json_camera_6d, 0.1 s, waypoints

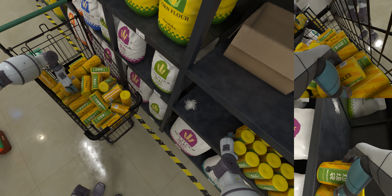R 491 291 864, 71 35 61, 5 -89 45, 84, tips 21 7 153, 30 109 155, 7 115 154. L -562 -77 1121, -7 36 93, -70 -69 21, 71, tips 21 -12 153, 30 -103 155, 6 -104 154. Base. Camera 1675, 2 -46 -89
{"right": {"position": [0.491, 0.291, 0.864], "rotation": [-0.704, 0.290, 0.649, 0.047, -0.892, 0.450], "gripper": 0.084, "thumb": [0.021, 0.007, 0.153], "index": [0.030, 0.109, 0.155], "middle": [0.007, 0.115, 0.154]}, "left": {"position": [-0.562, -0.077, 1.121], "rotation": [-0.715, 0.633, -0.296, -0.695, -0.687, 0.210], "gripper": 0.071, "thumb": [0.021, -0.012, 0.153], "index": [0.030, -0.103, 0.155], "middle": [0.006, -0.104, 0.154]}, "base": [0.000, 0.000, 0.000]}

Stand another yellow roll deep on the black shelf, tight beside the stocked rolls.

{"right": {"position": [0.491, 0.291, 0.864], "rotation": [-0.705, 0.290, 0.647, 0.048, -0.890, 0.452], "gripper": 0.085, "thumb": [0.021, 0.007, 0.153], "index": [0.030, 0.109, 0.155], "middle": [0.006, 0.115, 0.154]}, "left": {"position": [-0.562, -0.077, 1.121], "rotation": [-0.712, 0.639, -0.290, -0.699, -0.682, 0.215], "gripper": 0.050, "thumb": [0.022, -0.028, 0.152], "index": [0.030, -0.090, 0.154], "middle": [0.006, -0.097, 0.153]}, "base": [0.000, 0.000, 0.000]}
